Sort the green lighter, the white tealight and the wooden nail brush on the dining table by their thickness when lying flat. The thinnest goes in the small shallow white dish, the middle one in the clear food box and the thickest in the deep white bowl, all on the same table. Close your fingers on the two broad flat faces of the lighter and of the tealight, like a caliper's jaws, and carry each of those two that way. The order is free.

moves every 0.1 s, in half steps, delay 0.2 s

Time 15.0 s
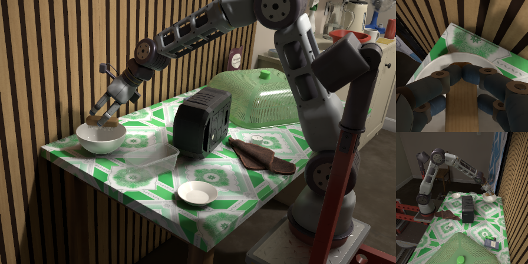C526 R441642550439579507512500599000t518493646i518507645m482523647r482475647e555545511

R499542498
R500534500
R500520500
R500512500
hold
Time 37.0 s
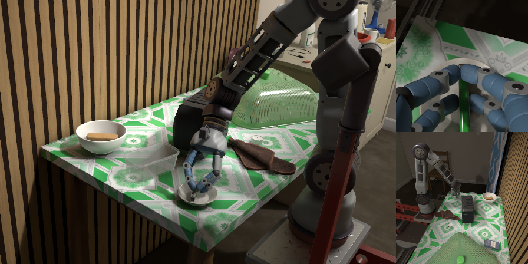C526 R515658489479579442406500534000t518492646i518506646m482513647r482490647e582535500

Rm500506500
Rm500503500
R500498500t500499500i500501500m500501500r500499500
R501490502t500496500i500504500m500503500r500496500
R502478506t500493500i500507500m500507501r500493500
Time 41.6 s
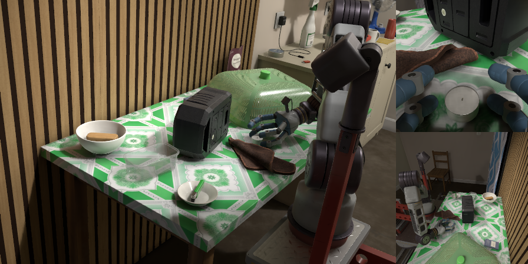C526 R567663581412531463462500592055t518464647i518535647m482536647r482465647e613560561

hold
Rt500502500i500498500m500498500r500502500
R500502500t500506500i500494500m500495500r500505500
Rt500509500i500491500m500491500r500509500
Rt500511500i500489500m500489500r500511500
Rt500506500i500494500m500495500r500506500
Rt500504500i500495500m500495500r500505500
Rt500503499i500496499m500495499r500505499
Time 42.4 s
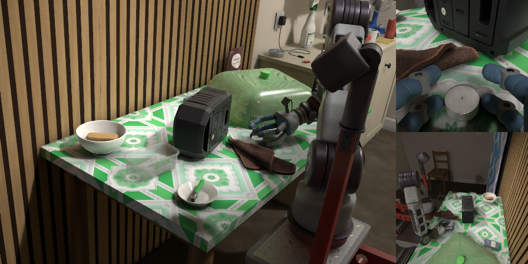C526 R567663581412531463462500592038t518473647i518527647m482528647r482472647e613560561

Rt500506498i500491497m500490497r500510497
Rt500501500i500499500m500496500r500504500
Ri500502501m500496500r500504500
Rm500495500
R500496500497504497500t500499500r500505498
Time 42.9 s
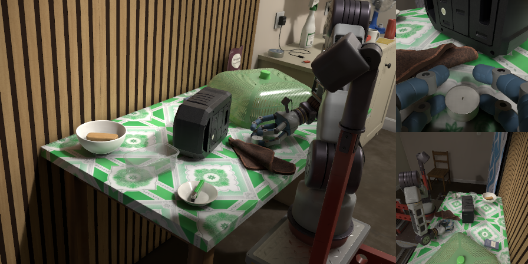C526 R567663581412531463462500592023t518480646i518519645m482526647r482475647e613560561

R500494500494508493500t500499500m500494499r500506498
R498490501488516489500
R498490501485522485500m500493498r500506498
R498490501482526482500m500492498r500507498
R499494502482528480500
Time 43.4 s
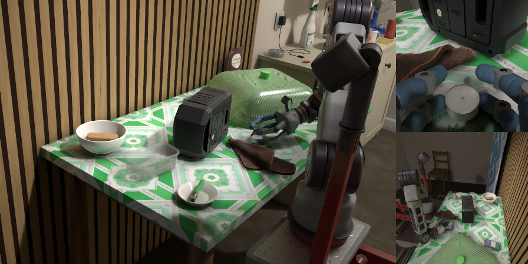C526 R567662581412533467467506594029t518478647i518522647m482526648r482475647e613558558

R497496503482528480500m500492498r500508498
R497496503482528480500m500491497
R499496502479528479500r500509498
R499496502479530479500m500490497
R499498502482530480500r500510498
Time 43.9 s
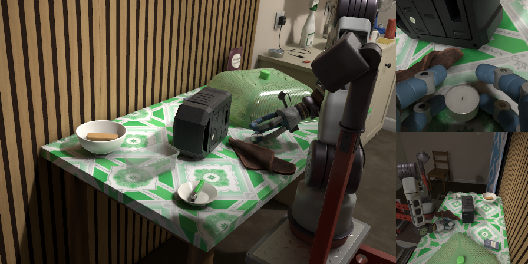C526 R566661583412546484496527596029t518477647i518522647m482525647r482475647e611549546

R498498501482528480500
R499498502482528480500m500490497r500511497
R499498502479528479500m500489497r500512497
R499498502479528479500
R499498502482528480500
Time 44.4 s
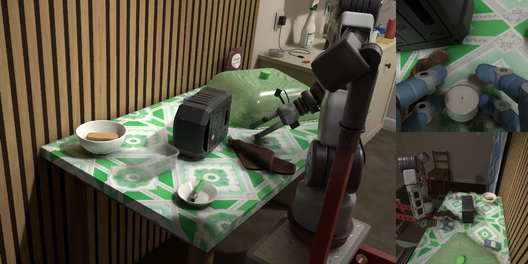C526 R566660583418558496524540588029t518477647i518522647m482525647r482475647e608544537

R499500502482528480500m500488497r500513497
R499500502482528480500r500513496
R499500502481530478500r500514496
R501500502481530478500m500487497
R501500502480528481500r500514496
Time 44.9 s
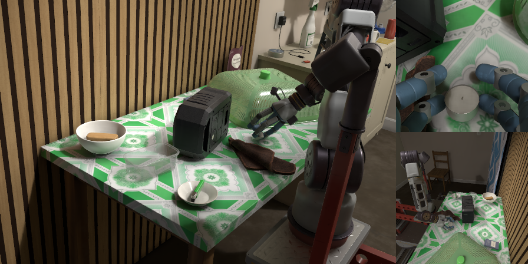C526 R566661584430571504552548571029t518477647i518522647m482524647r482475647e603539527

R501500502480528481500r500515496
R501502504482528480500m500486496
R501502504482528480500
R501502504480528481500m500485496r500515495
R499500502480528481500r500516495
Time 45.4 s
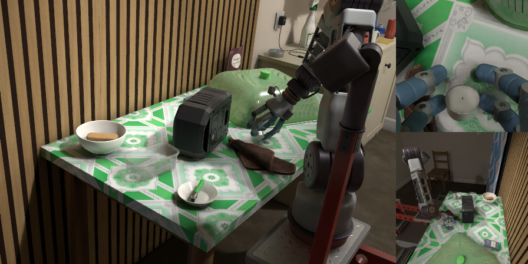C526 R566661585445584506576546546029t518477647i518522647m482525647r482476647e600537519

R501502502482530480500
R501502502482530480500m500484495
R501502502482528480500
R501502502480528481500r500517495
R502502501480528481500m500483495
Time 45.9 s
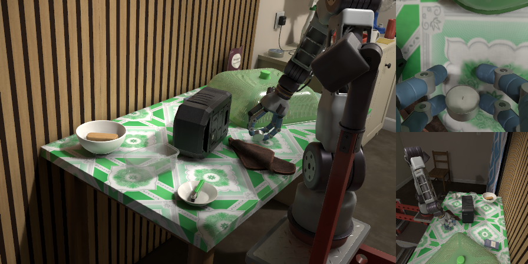C526 R567662586462592503591537517029t518477647i518522647m482525647r482476647e597537518

R502502501479528479500
R501502502481528478500r500518494
R501504502482530480500m500482495
R502504501480530481500m500482494
R502504501480528481500
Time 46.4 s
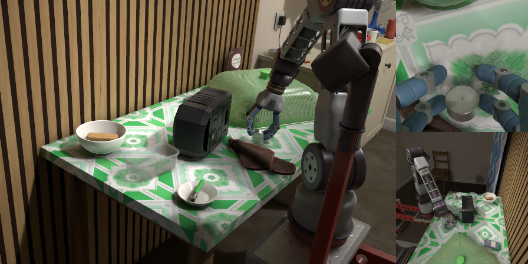C526 R568663586479598493597520488029t518477647i518522647m482525647r482476647e594538521

R502504501485524483500m500481494r500519494
R502506499488518487500
R502508499492512492500
R500508500m500481494r500520493
Rm500480494
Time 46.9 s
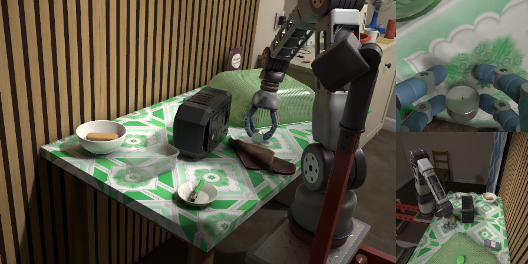C526 R569664586491598482593502464029t518477647i518522647m482524647r482476647e591540527

hold
Rm500480493r500520493
Rm500479493
Rt500498500i500502500m500481494r500519494
R500502500t500495500i500506500m500485494r500515494
R500504500t500492500i500509500m500489495r500511495
Rt500490500i500511500m500494496r500506496
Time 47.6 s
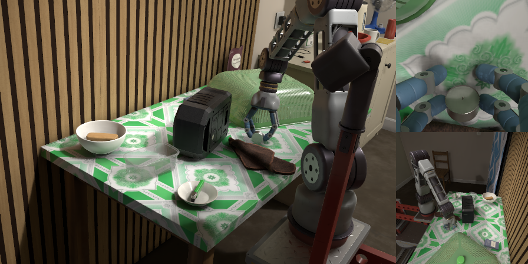C526 R569665586492598481593500462030t518477647i518523647m482524647r482476647e590540529

Rt500491500i500510500m500498498r500502497
Rt500494500m500500499r500500498
Rm500502500r500498499
Rm500504500r500496500
Rm500505500r500495501
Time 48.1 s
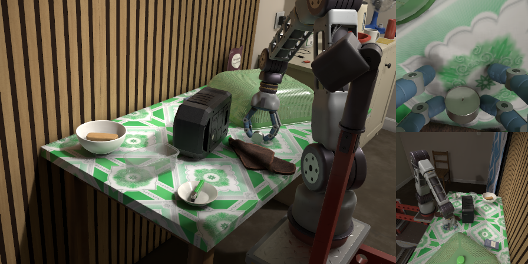C526 R569665586492598481593500462055t518464647i518535647m482526645r482474644e590541529

Rm500508501r500492502
Rm500507502r500493502
Rm500506502r500494502
Rm500503501r500497501
hold
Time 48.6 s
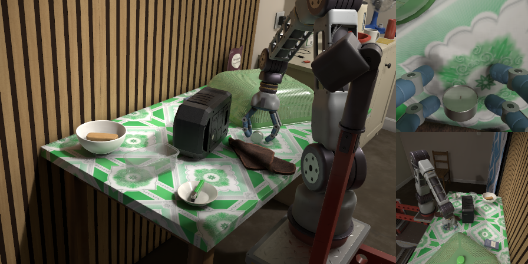C526 R569665586492598481593500462057t518463647i518537647m482534646r482466646e590541529

hold
R498494501502496499500
R498484501504492501500
R498474499507482502500
R498470499510474506500
R494472500512468507500
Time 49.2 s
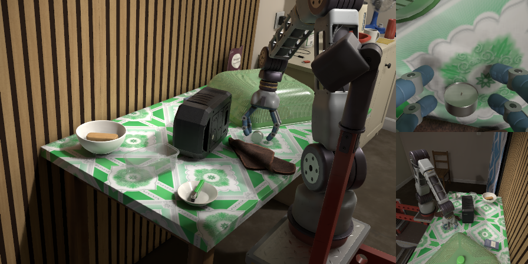C526 R569663586492598483594501466057t518463647i518537647m482537647r482463647e590540528

R494478500514464506500
R494486500514464504500
R496490499514464506500
R496492499514464506500
R496492499514464506500
